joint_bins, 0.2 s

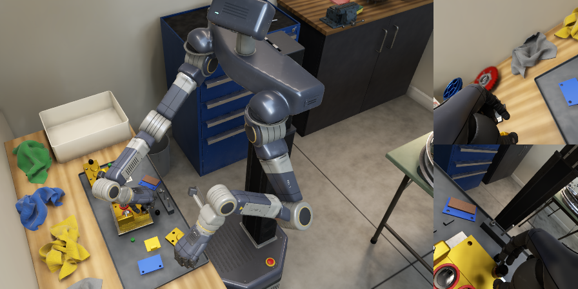R joints -23 63 -31 21 43 -115 -154, 459 24 79, 0 0 -100, -98 -18 0, 28, tips 15 25 124, 24 68 125, 7 69 125, -9 40 66, -21 39 59. L joints 88 39 -72 119 34 -87 15, 425 353 196, 0 0 -100, -98 -17 0, 12, tips 15 -28 124, 15 -66 126, 6 -43 74, -10 -40 66, -22 -39 60. Torso joints 645. Base. Camera 638 915 1272, -34 -62 -71, -88 48 0

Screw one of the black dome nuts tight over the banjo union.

128 127 128 130 128 127 129 75 128 128 128 128 128 128 128 128 128 128 128 128 128 128 128 128 128 128 128 128 128 128 30 128 128 128 128 128 128 128 128 128 128 128 128 128 128 128 128 128 128 128
